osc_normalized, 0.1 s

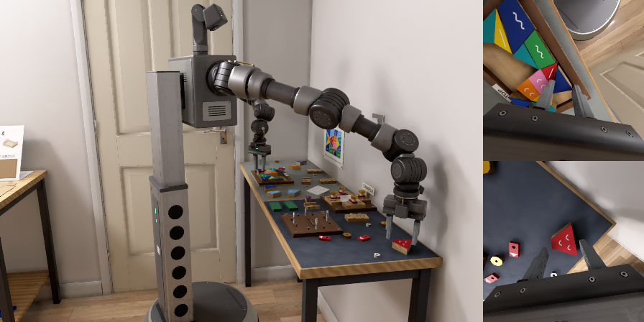R 392 -777 40, 0 1 -100, 50 -87 -1, 61. L 389 123 50, 0 1 -100, -46 89 0, 34. Base. Camera -476 -1504 527, 41 88 -23, 90 -43 -1

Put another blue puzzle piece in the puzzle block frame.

[0.000, 0.000, -0.013, 0.000, 0.000, 0.000, -0.11, -0.008, -0.013, -0.012, -0.005, -0.003, 0.000, 0.48, 0.000, 0.000, 0.000]
